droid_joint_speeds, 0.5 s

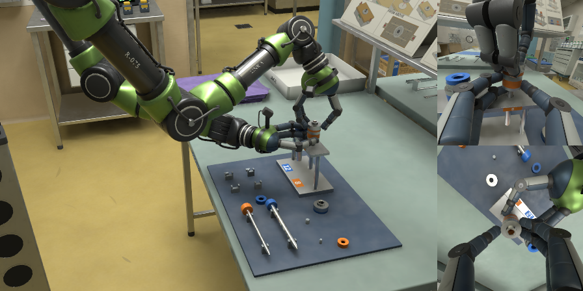R joints -3 26 90 -32 -92 -132, 644 -255 203, -1 1 -100, -59 81 1, 30, tips 0 -24 144, 12 24 146, -12 23 146. L joints -38 21 52 117 -32 -32, 636 -248 164, 89 -45 0, -45 -89 -1, 21, tips 0 24 145, 12 -19 146, -12 -9 146. Torso joints 739. Base. Camera -81 -1025 735, 43 75 -50, 86 -51 -2

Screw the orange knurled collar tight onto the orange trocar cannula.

[0.04, -0.04, 0.06, 0.23, 0.13, -0.36, 0.91, 0.000, 0.027, -0.009, 0.000, -0.022, -0.006, 0.000, -0.022, -0.006, 0.00, 0.00, 0.00, 0.00, 0.00, 0.00, 0.95, 0.000, 0.000, 0.000, 0.000, 0.000, 0.000, 0.000, 0.000, 0.000, 0.000, 0.000, 0.000, 0.000]
